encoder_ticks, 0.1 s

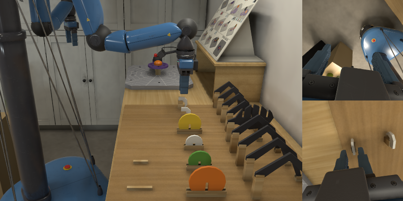R joints 41 9 95 0 -104 -8, 389 -485 89, 0 0 -100, -54 -84 0, 25. L joints 47 -10 123 0 -112 -47, 270 420 126, 0 1 -100, 0 -100 -1, 94. Torso joints 760. Base. Camera -279 -1286 470, 50 77 -38, 84 -54 1
2516,2150,3129,2049,865,1952,25,2583,1929,3450,2047,769,1512,94,760,0,0,2048

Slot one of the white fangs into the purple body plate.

2518,2151,3124,2049,868,1950,25,2582,1929,3450,2046,769,1512,94,760,0,0,2048
